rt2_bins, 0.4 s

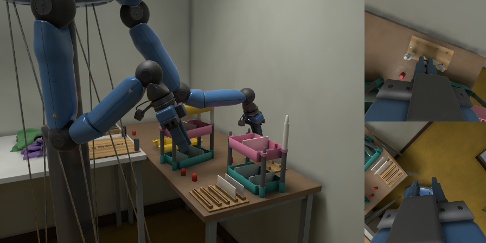R 420 -124 324, 42 12 -90, 26 -97 0, 34. L 522 592 148, 23 34 -91, 82 -57 0, 10. Base. Camera 746 -944 636, -36 89 -27, 93 37 -1

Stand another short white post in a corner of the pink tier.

0 128 128 128 128 128 128 162 124 113 186 119 133 135 254 128 128 128
